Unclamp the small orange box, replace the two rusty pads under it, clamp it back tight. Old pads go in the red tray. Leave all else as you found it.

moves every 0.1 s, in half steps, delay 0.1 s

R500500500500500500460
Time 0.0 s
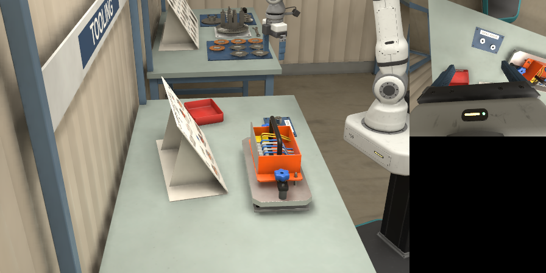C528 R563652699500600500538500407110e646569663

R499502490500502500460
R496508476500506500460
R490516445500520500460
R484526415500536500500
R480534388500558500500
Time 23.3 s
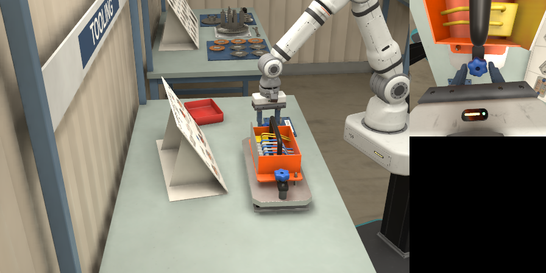C528 R551697632500600500400500508049e621577646

R500500500500628500500
R500500500500628502500
R500500500500602502500
R502500500500554500500
R500500500500516500500
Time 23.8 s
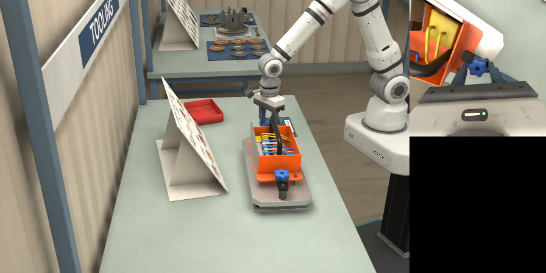C528 R551697632500600500452500588049e621577647

R498500500500502500500
hold
R502500500500500500460
R502500500500500500460
R500498500500500500460
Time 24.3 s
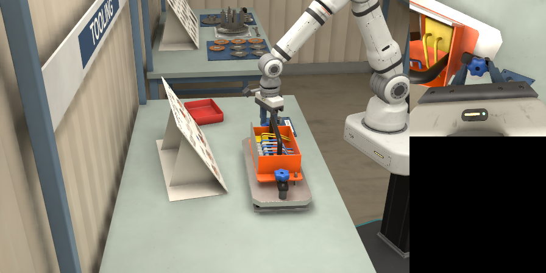C528 R552697632500600500455500589044e621577647

R500498500500500500460
R500498500500500500490
R500498500500500500490
R500498500500490500490
R500498500500450500500
R500498500500404500500
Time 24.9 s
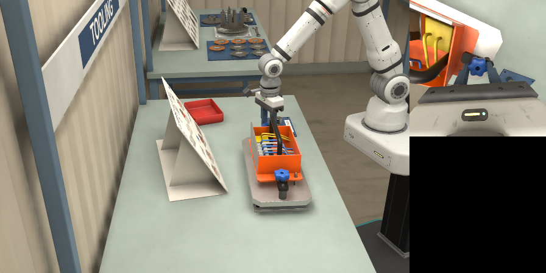C528 R552697632500600500450500587040e621577647

R500498500500378500500
R500498500500374500500
R500498500500372500500
R500498500500372500500
R500498498500372500500
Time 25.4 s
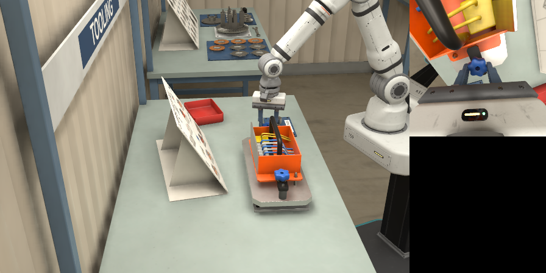C528 R551697632500600500400500501040e621577647

R502498498500372500500
R502498500500372500500
R502498500500372500500
R502498500500372500500
R502498500500370500500
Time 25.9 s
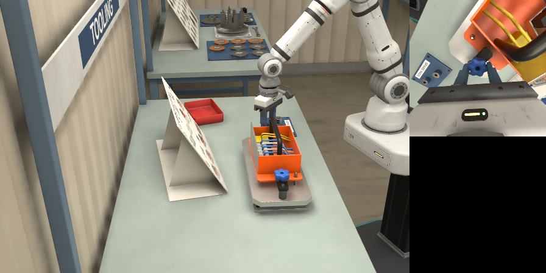C528 R551697632500600500454500411040e621577647

R504498500500370500500
R504498500500372500500
R504498500500372500500
R504498502500372500500
R504498502500372500500
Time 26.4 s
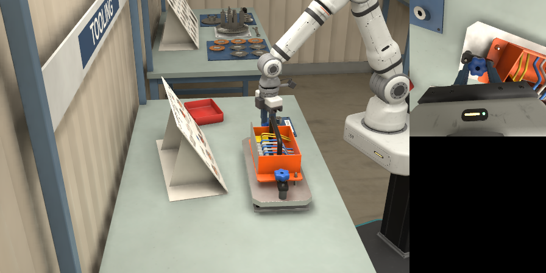C528 R551697632501600500559500419040e621577646

R502498502500372500500
R502498502500372500500
R502498502500372500500
R502498502500372500500
R502498504500370500500
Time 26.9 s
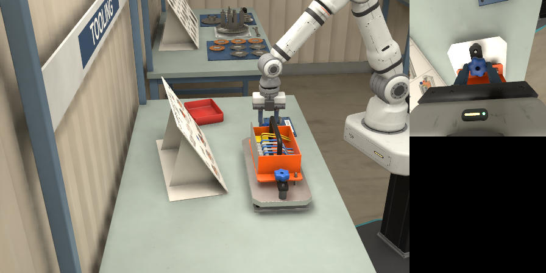C528 R551697632500600500599500517040e621577646

R500498502500370500500
R500498502500372500500
R500498502500372500500
R500498502500380500500
R500498502500420500500
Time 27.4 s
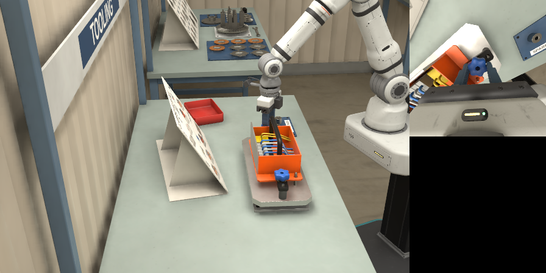C528 R552697632500600500529500596040e621577646

hold
hold
R500498502500500500500
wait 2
R500498502500500500514
R500498502500500500509
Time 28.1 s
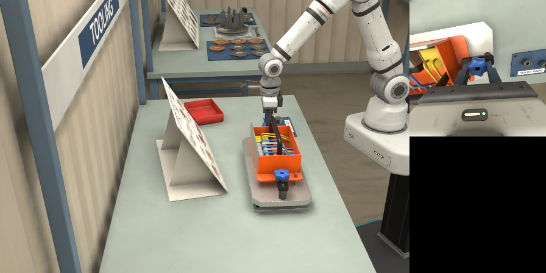C528 R552697632500600500505500600043e621577647

hold
hold
R500500498500526500500
R500500500500574500500
R500500500500612500500
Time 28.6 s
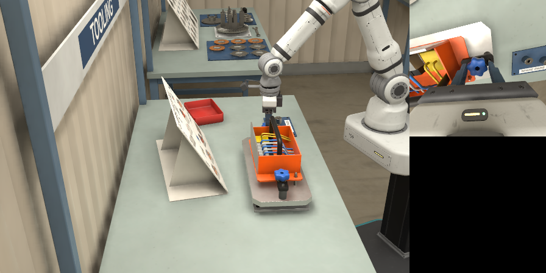C528 R551696632500600500526500597049e621577647

R500500500500626500500
R500500500500628500500
R500500500500628500500
R500500500500628500500
R500500500500628500500
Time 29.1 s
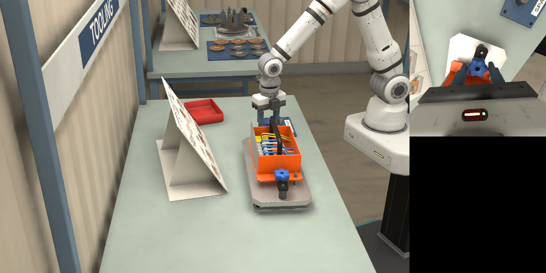C528 R551697632500600500598500521049e621577647

R500500500500628500500
R502500500500628500500
R502500500500628500500
R500500500500628500500
R500500500498628500500
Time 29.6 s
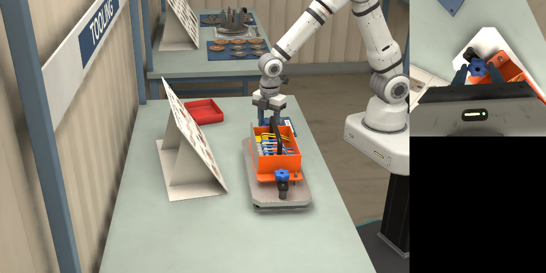C528 R552697632500600500563500422049e621577647

R500500500498628500500
R500498500500628500500
R500498500500628500500
R500500500500628500500
R500500500500628500500
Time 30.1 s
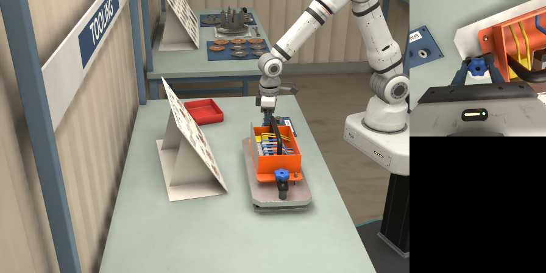C528 R551697632500600500458500409049e621577647

R500500500500628500500
R500500500500628500500
R500500500500628500500
R500498500500628500500
R500500500500628500500
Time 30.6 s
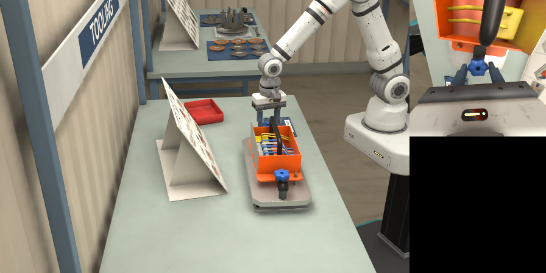C528 R551697632500600500400500497049e621577647

R500500500500628502500
R500500500500628502500
R502498500500626500500
R502498500498600500500
R500500500500554500500
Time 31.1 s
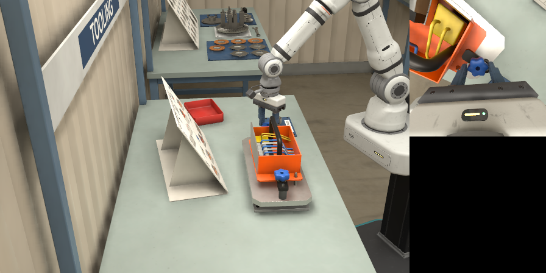C528 R551696632500600500447500585049e621577647

R500500500500518500500
hold
hold
R500500500500498500460
R500500500500498500460
R500500500500500500460
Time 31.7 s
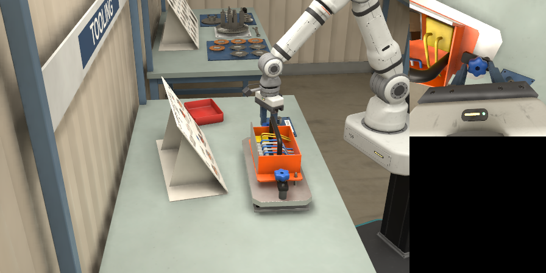C528 R551697632500600500454500589047e621577647

R500500500500500500460
R500500500500492500490
R500498500500452500490
R500498500500410500490
R500498500500384500500
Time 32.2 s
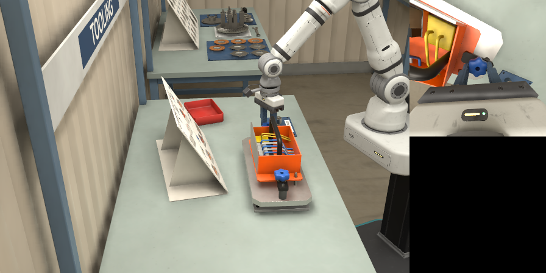C528 R551697632500600500437500578040e621577647

R500498500500378500500
R500498500500378500500
R500496500500378500500
R502496500500378500500
R502496500500376500500
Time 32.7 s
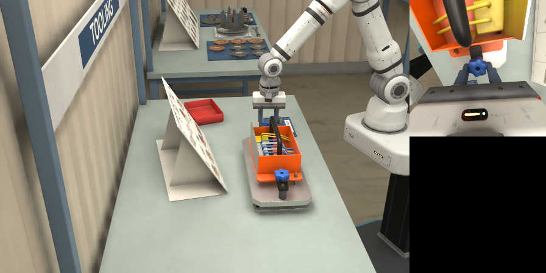C528 R551696632500600500401500484040e621577647

R502496500500376500500
R502496500500378500500
R502494500500378500500
R502494500500378500500
R502494500500376500500
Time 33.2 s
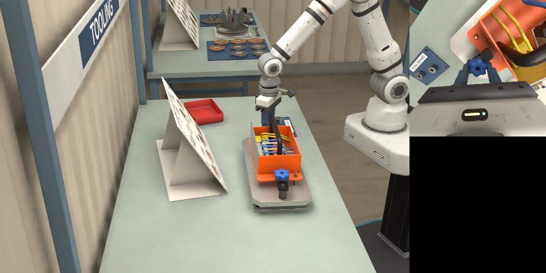C528 R551696632500600500465500406040e621577647

R502494500500376500500
R502494500500378500500
R502492502500378500500
R502492502500378500500
R502492502500378500500
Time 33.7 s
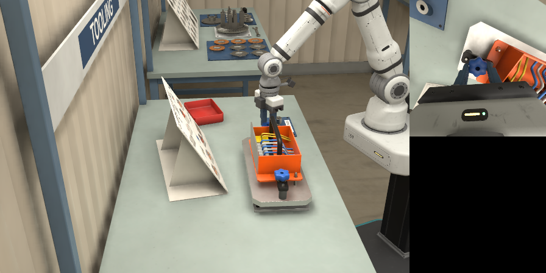C528 R551696632500600500565500424040e621577647

R502492502500378500500
R502498500500384500500
R500500500500424500500
R502498500500468500500
hold
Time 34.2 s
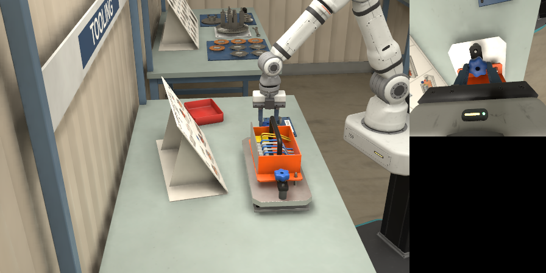C528 R551695632500600500600500500040e622577647

hold
hold
R500490502
R498480504
R485476513
R470484526
